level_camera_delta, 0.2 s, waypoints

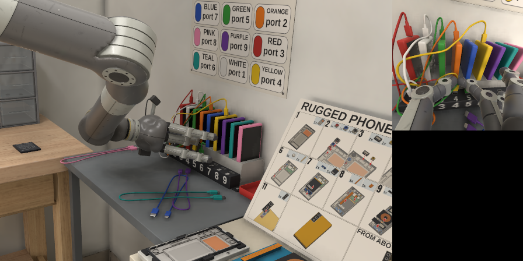R 4 389 1214, 87 23 43, 46 -5 -89, 0, tips 0 -13 176, 30 100 173, 0 8 178, -30 108 170. Base. Camera 473, 1 29 96, 100 -4 0

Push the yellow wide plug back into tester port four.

R500502500500503500500t500504499i500500500m500495497r500503497 B500500500
